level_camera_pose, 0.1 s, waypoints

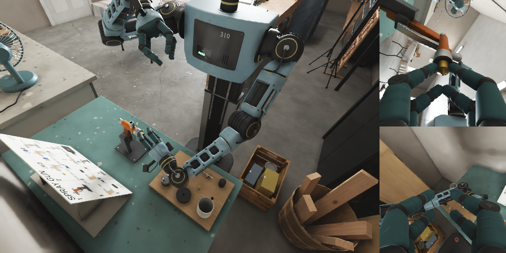R -67 258 496, 41 52 -75, -89 40 -20, 22, tips 19 -19 131, 19 19 131, -19 19 131, -19 -19 131. L -149 553 441, -62 -14 77, -26 -89 -37, 13, tips 19 15 130, 19 -15 130, -19 -6 127, -19 6 127. Base. Camera 1559, 3 75 66, 100 -4 0
R483565374541552425411540480022t500500500i500500500m500500500r500500500 L463638360438486577474411463013t500500500i500500500m500500500r500500500 B500500500

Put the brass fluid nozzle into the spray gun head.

Rt500501499 L463640361441501580501400502001t500490497i500516494m500507497r500493497 B501500499
